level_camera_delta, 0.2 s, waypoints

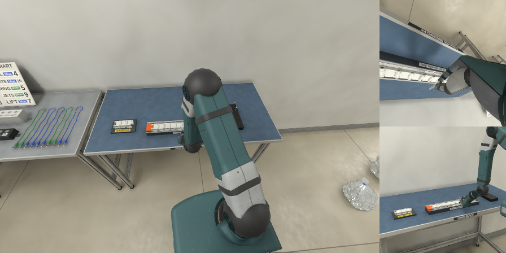R -34 753 557, -2 16 99, -50 85 -14, 0, tips 15 37 125, 16 57 126, 6 45 64. Base. Camera 1712, 0 79 61, 100 0 0

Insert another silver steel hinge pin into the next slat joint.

R488511494506487489500t501509498i501492498m500500500 B500500500
